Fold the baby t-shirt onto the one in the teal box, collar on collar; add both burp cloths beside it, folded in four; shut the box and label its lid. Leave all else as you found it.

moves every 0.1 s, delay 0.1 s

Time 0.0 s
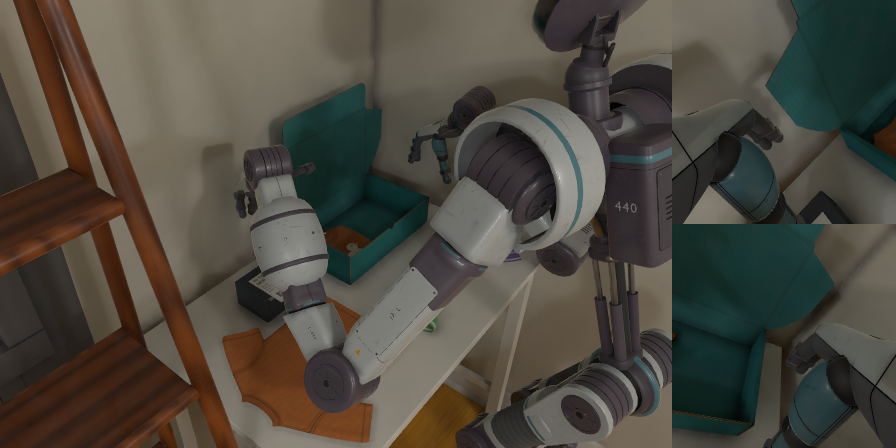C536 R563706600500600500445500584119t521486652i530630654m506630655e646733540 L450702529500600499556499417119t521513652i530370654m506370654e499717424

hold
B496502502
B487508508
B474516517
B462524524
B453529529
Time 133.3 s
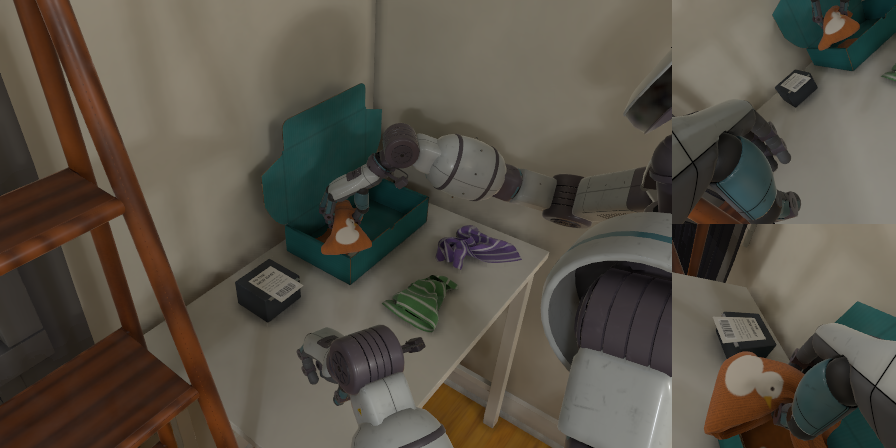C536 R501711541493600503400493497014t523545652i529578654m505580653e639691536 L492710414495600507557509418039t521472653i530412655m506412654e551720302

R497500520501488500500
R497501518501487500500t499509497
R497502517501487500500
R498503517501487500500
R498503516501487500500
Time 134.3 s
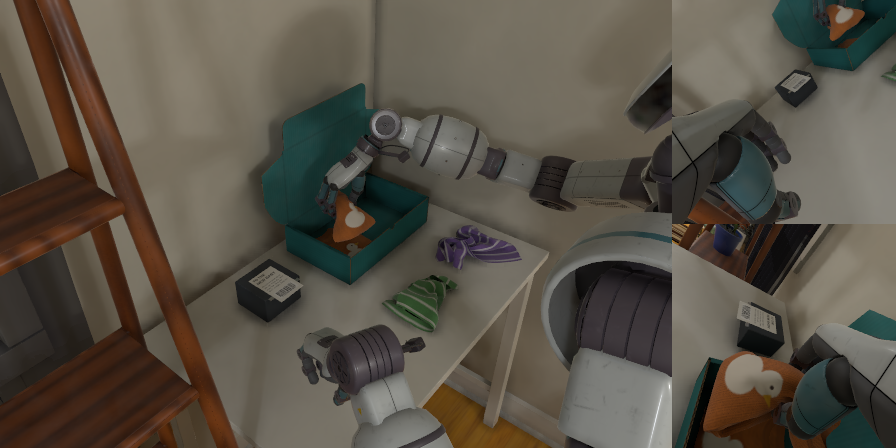C536 R500713558491599503412493453013t523546652i529578654m505580653e630683540 L492710414495600507557509418039t521472653i530412655m506412654e551719302

R497505510502487500500
R497506509502487499500
R497506508501487499500
R497504506501489500500
R498503503501492500500
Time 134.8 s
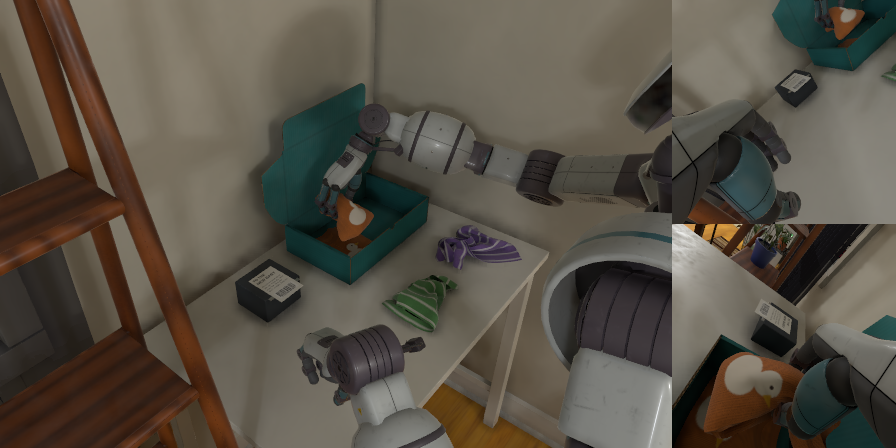C536 R498716564490599504426495433013t523546652i529578654m505580653e621679540 L492710414495600507557509418039t521472653i530412655m506412654e551719302

R499501502
hold
hold
R500500499
hold
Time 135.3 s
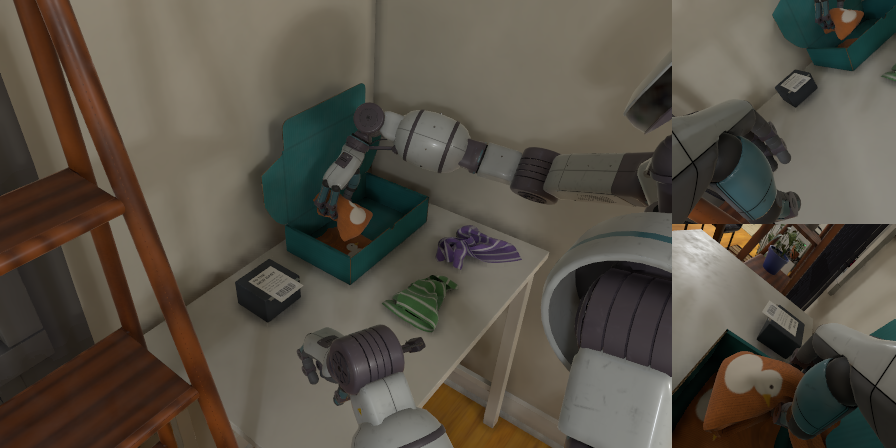C536 R498717565489599504430495428013t523546652i529578654m505580653e619678539 L492710414495600507557509418039t521472653i530412655m506412654e551720302

R500500500500499500500
hold
hold
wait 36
R500505500
R499512501499499499500
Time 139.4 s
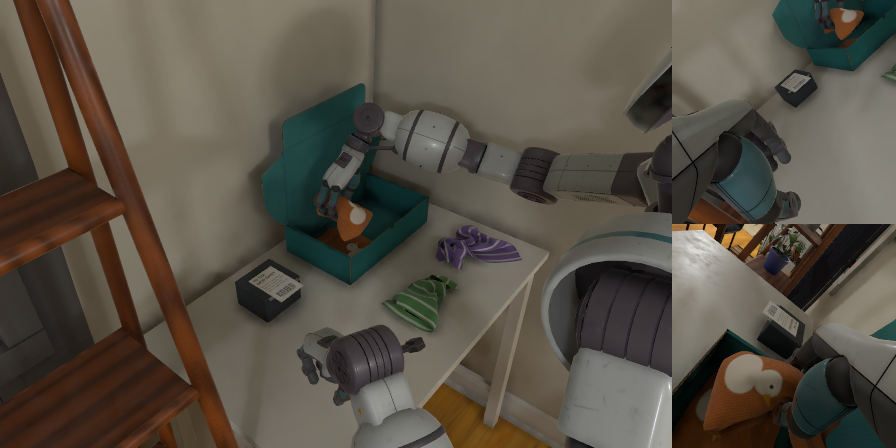C536 R498717565489599504431495428013t523546652i529578654m505580653e618678539 L492710414495600507557509418039t521472653i530412655m506412654e551720302

R498519502499499498500
R498522503499499498500
R498523503499499498500
R498521502498498498500
R498519501498498498500
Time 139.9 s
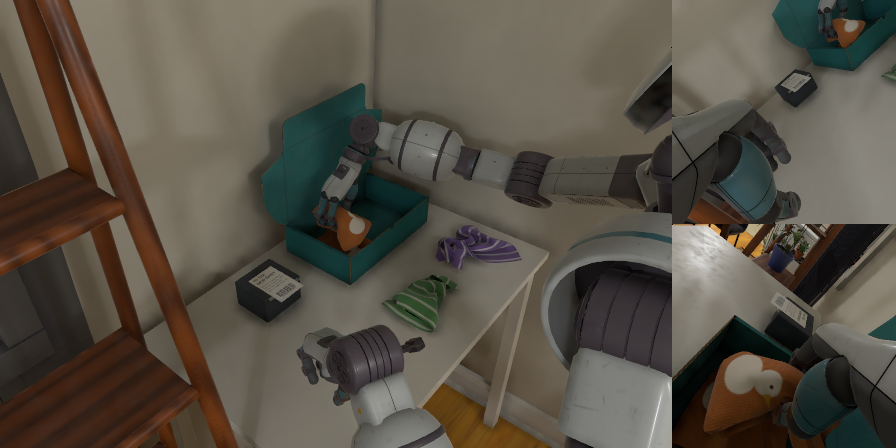C536 R497728566492600501432496427013t523546652i529578654m505580653e615679537 L492710414495600507557508418039t521472653i530412655m506412654e551720302

R499518501499499497500
R499517501
R499516501500499499500
R500515501499499499500
R500514500
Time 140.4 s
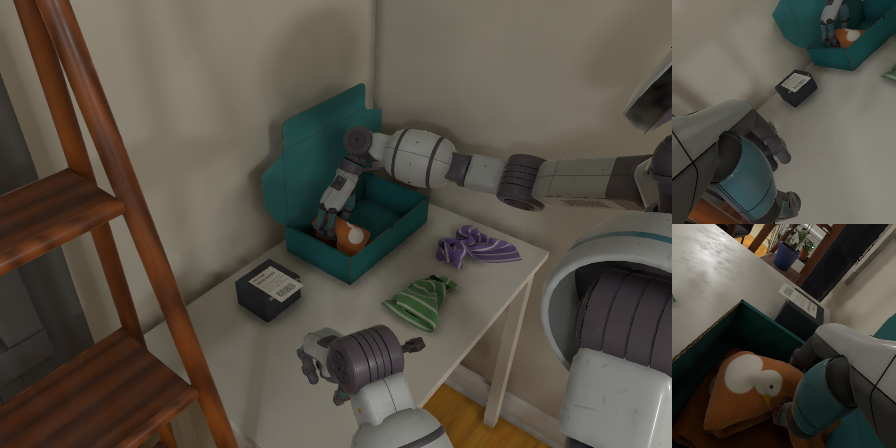C536 R497738566496600498433496425013t523546652i529578654m505580653e608679534 L492710414495600507557508418039t521472653i530412655m506412654e551720302

R499512500500500499500
R500512500500500499500
R500509500
R500507500499499499500
hold
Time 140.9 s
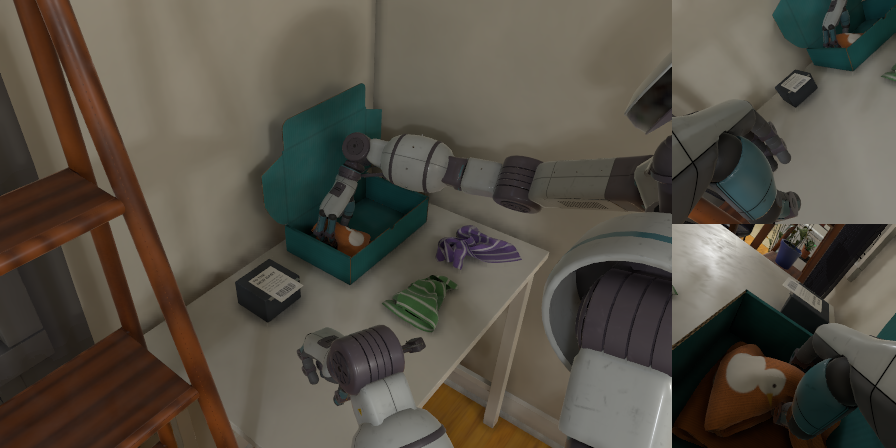C536 R496741566497600498433496425013t523546651i529579654m505580653e606679533 L493710414495600507557509418039t521472653i530412655m506412654e551719302

hold
R500507500
hold
R500507499500500500500t499507498
Re502500501
hold
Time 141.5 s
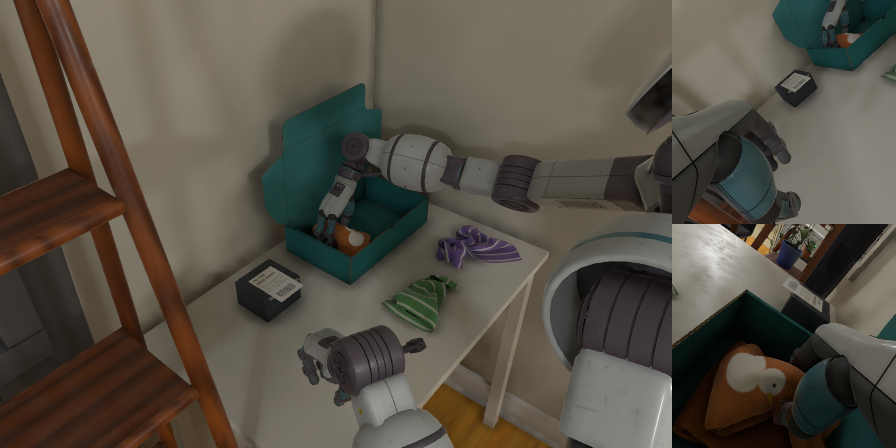C536 R496741566497600498434496425013t523547651i529579654m505580653e605679532 L493710414495600507557509418039t521472653i530412655m506412654e551720302

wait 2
Rt499506499
Rt499500500i500496499m500498500
Rt498491502i500501501m500501501
R501508501t498488502i501503501m500502501
Rt498487502
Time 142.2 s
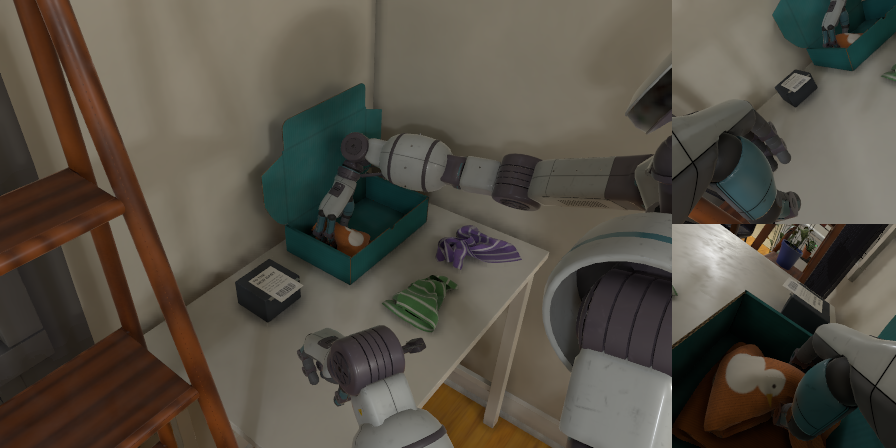C536 R496741566497600497434496425017t523544651i530581655m505582654e605678533 L493710414495600507557509418039t521472653i530412655m506412654e551719302

Rt498485502i501502500m501501500
Rt497484503i500501500
Rt497483503
Rt497480503i500503500m500503500
Rt497478503i500504500
